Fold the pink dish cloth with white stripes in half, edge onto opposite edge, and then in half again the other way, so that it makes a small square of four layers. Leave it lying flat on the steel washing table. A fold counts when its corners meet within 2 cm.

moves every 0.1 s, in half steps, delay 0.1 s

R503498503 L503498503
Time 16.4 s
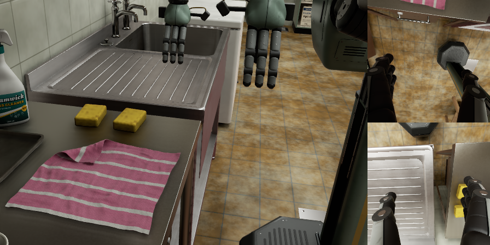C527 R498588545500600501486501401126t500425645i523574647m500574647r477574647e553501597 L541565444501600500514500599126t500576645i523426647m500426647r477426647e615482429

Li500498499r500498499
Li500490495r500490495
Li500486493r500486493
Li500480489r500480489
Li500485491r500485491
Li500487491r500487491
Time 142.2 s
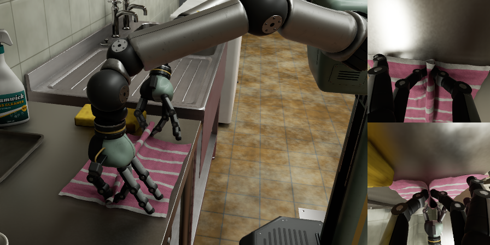C527 R482622479486575436598500479000t500493646i523578645m500509648r477578645e546550582 L469628413502600497403502524000t500513645i523415642m500496647r477411640e541536447

R504490501 L506488499r500501501
R503486503 L504474501r500502501
R503482505 L503462503i500496497r500501501
R503480503 L505460503
R503484503 L505468503
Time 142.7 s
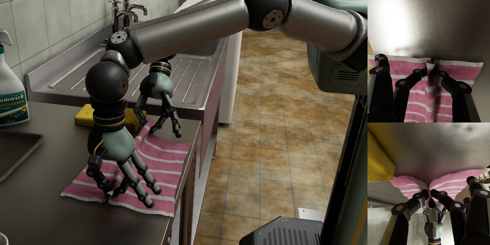C527 R482619479486575436598500479000t500493646i523578645m500509648r477578645e546548582 L469622413502600497403503524000t500513645i523416643m500496647r477414642e541532448

R503492503 L503482503
L502492500
hold
hold
hold
R502480502499500504500 L499478504501500504500
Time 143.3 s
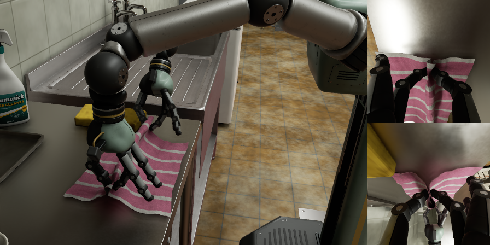C527 R482618479486575436598500479000t500493646i523578645m500509648r477578645e546548582 L469620413502600497403503524000t500513645i523416643m500496647r477413641e541531449

R495462505500500508500 L493456505503498507500
R488444508501500513500 L484432507504496511500
R482430508502500517500m500479490 L475416509502496517500
R471422510503500523500 L467412511503498521500
R462424512503500525500 L460418512505500522500
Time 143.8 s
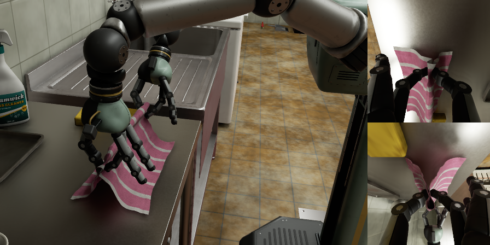C527 R478605480478574437597511479000t500493646i523578645m500509648r477578645e547539584 L464605414492600500403492521000t500513645i523416643m500496647r477413641e545524449

R459436511503500525500 L459434511505500522500
R459456511503498525500 L460454512506500520500
R454476512502498529500 L456474513505500522500
R449490515503498533500 L449486515504500526500e500522482
R445496516502498535500 L447494517506498528500
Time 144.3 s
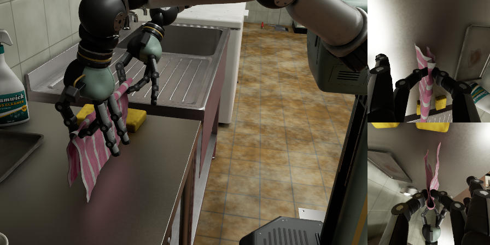C527 R465593483460567438591537481000t500493646i523578645m500509648r477578645e549535583 L451592417472596505406471521000t500513645i523416643m500496647r477413641e547524447

R447496515502498535500 L448496513506498528500
R458498513504500530500 L456494513505500524500
R471500512501500521500 L471498512504500517500
R495510505499500506500 L497510505501500506500
R520522500498502489500 L523522497497500493500
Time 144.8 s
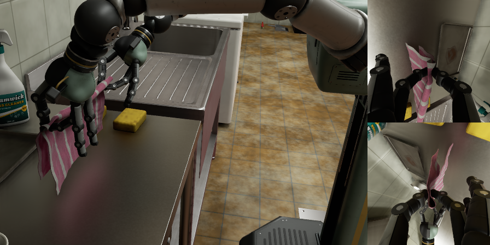C527 R452593486445557439579559483000t500493646i523578645m500509648r477578645e548539583 L438592420453588508414453518000t500513645i523416643m500497647r477413641e548527442

R544530494497502477500 L544530494496500483500
R558532490497502469500 L559534491495500476500
R564532488496502464500 L564530490494502472500
R564528488496502464500 L566526488494500472500
R562530489498500465500 L566528488494500472500
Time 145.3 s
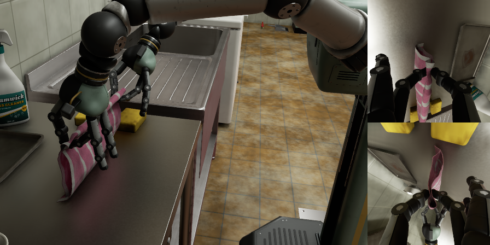C527 R465602483460567438591536480000t500493646i523578645m500509648r477578645e547540584 L451601417471596505407471520000t500513645i523416643m500497647r477413641e548525444

R564532490498500465500 L569534487492500472500
R567538486497500467500 L571544487492500472500
R569544487497500469500 L573552486494500474500e489518502
R569550487497500475500 L575556486496500481500
R564550490498502483500 L573558486497500487500
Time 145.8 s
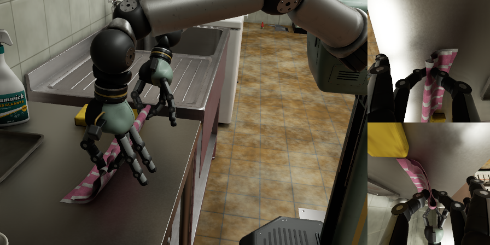C527 R483613479482575436598506479000t500493646i523578645m500509648r477578645e546545585 L470613413496600499402496521000t500513645i523416643m500497647r477413641e548525443

R559546491500500492500 L566552488
R551540493 L556544490
R536530494 L538532494
R523520497 L525522497
R512510501 L513510499
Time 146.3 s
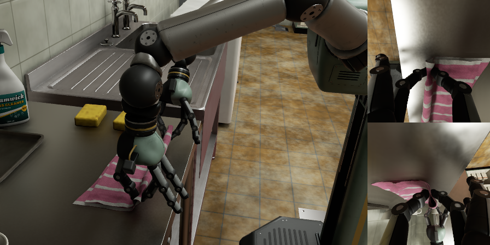C527 R496624476486576436598501479000t500493646i523578645m500509648r477578645e544550587 L485626410500600498402500522000t500513645i523416643m500497647r477413641e556526434

hold
L503496503
hold
R502496502
Rt500513493i500501499m500480490 Li500493495m500516492r500498498
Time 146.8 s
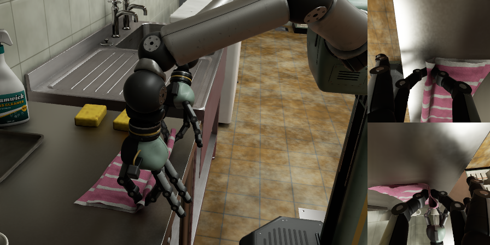C527 R497625476486576436598500479000t500493646i523578645m500509648r477578645e544550587 L486627410500600498402500521000t500513645i523416643m500497647r477413641e556526433

Rt500505496i500508495m500488494r500508496 Lt500495497i500494496m500507495r500496497
R503498503t500493498i500519489m500502497r500514492 Lt500503500i500488492m500493499r500489492
Rt500487499i500518489m500510499r500521487 Lt500507500i500481486m500485500r500482486
Rt500486499i500513491m500511499 Lt500509501i500484488m500484501
Rt500490500i500506495r500511491 Lt500506501i500491492m500489501r500492493
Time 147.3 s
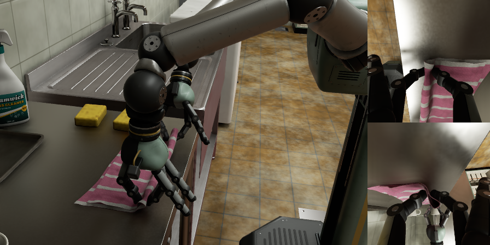C527 R497625476486576436598500479009t500486645i523596635m500513646r477595635e544550588 L486627410500600498402500521010t500516644i523404635m500488646r477402634e556526433

Rt500495500i500509492m500504500
Rt500499500 Lt500501500i500498498m500499500
Ri500506494r500504496
Rr500504496
Ri500504497
hold
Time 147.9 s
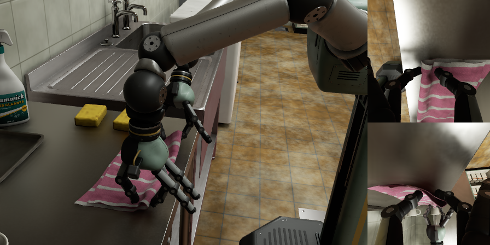C527 R497625476486576436598500479022t500479645i523600632m500519646r477598633e544550588 L486627410500600498402500521022t500521645i523397629m500481647r477398629e556526433

Ri500503497
Rt500502500m500498500 Lt500497500m500503500
Rt500505500m500496500 L504500501t500495500m500505500
Lt500495500m500505500
Rt500505500m500496500 Lt500495500m500506500
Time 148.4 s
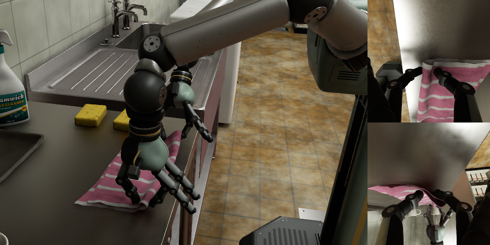C527 R497625476486576436598500479016t500482645i523603629m500516646r477598633e544550588 L486627410500600498402500521015t500517645i523397629m500484647r477398629e556526433

Rt500505500m500496500 L504498501t500495500m500506500
Rt500505500m500496500 Lt500495500m500506500
Rt500505500m500496500 Lt500495500m500506500
Rt500505500m500496500 Lt500495500m500506500
Rt500505500m500496500 Lt500495500m500506500
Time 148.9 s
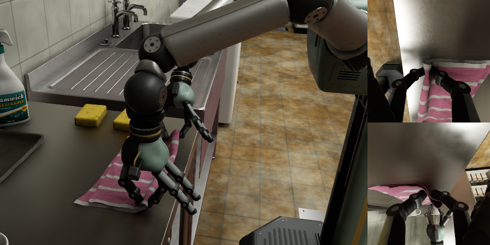C527 R497625476486576436598500479006t500488645i523603629m500512646r477598633e544550588 L486627409500600498402500521002t500511645i523397629m500492647r477398629e556526433

Rt500505500m500496500 Lt500495500m500506500
Rt500505500m500495500 Lt500494500m500507499
Rt500505500m500495500 Lt500497499m500506498
Rt500506499m500494499 Lt500492497i500502502m500512495r500501501
Rt500504498m500495498 Lt500488494i500506505m500519491r500506505
Rt500508496i500497503m500488495r500503497 Lt500485493m500523488
R503492503t500512494i500494505m500482491r500499500 L503492503i500506505r500506505
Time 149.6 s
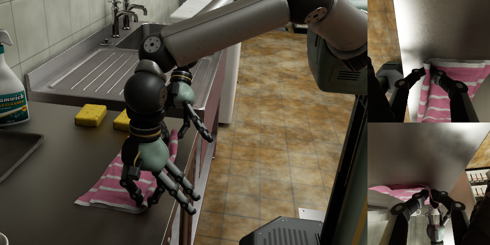C527 R497625476486576436598500479001t500492646i523603629m500510648r477598633e544550588 L486627409500600498402500521000t500510646i523399631m500493649r477399631e556526433

R504476501t500514493i500494505m500480490r500496503 L503474503i500506505r500506505
R506458501i500494505r500495503 L504452501i500506505r500507505
R510442500i500494505r500497502 L504432501i500507505r500507505
R512432501i500494505r500499501 L508422502r500507504
R517430498i500493505r500501500 L514422501r500507504
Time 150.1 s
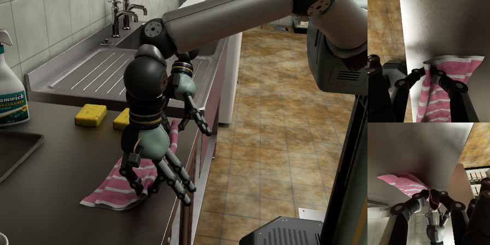C527 R498616476486576436598500479000t500492646i523595636m500510648r477588640e545543589 L486616409500600498402500521000t500510646i523409639m500493649r477410639e559519435

R521432497 L519422498i500503502
R528436496 L524424495i500504502r500506503
R530442496i500497502r500499501 L530428494r500505503
R536452494i500497502r500497501e510468500 L538440494r500505502e520478504
R545462492r500498501e510472500 L544456494i500503502e526484494
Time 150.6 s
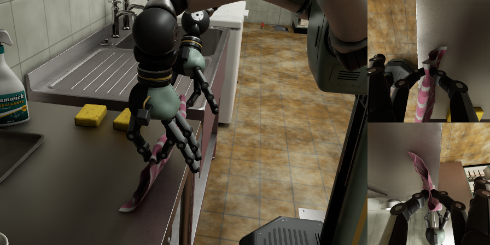C527 R504599475486576436598500479000t500492646i523588641m500510648r477589640e548533590 L492596408500600498402500521000t500510646i523415642m500493649r477419644e566510438

R556478490r500498501e506482501 L556474490i500504502
R558490488r500496502e502494500 L560488487r500502501
R549494491e502496498 L549494491i500501500
R532496495e503496497 L532496495i500502500
R514498501r500496502e501500496 Li500502501
